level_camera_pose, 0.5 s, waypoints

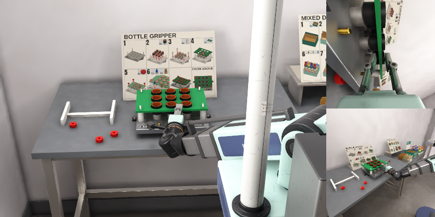R 39 834 1516, 14 -3 99, 0 -100 -3, 23. Camera 923, -1 48 88, 100 3 0
R510709629514497599500400497023

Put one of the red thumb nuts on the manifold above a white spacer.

R497706613545509589499401510054
